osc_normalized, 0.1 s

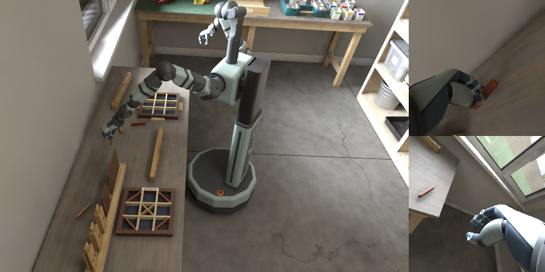R 424 -367 207, 0 0 -100, 100 0 0, 16, tips 13 25 104, 20 53 105, 5 54 105, -8 34 55. L 441 614 75, 2 0 -100, -71 -70 -1, 3, tips 13 -31 104, 20 -47 106, 5 -46 106, -8 -35 48. Base. Camera -519 1458 1277, 31 -65 -69, -87 -49 7

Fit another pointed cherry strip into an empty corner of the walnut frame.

[0.000, 0.000, 0.000, 0.000, 0.000, 0.000, 0.60, 0.000, 0.000, 0.000, 0.000, 0.000, 0.000, 0.000, 0.000, 0.000, 0.000, 0.000, 0.000, 0.004, -0.143, 0.017, 0.007, -0.001, 0.056, 1.00, 0.000, 0.000, 0.000, 0.000, 0.000, 0.000, 0.000, 0.000, 0.000, 0.000, -0.006, -0.006, 0.000, 0.000, 0.000]
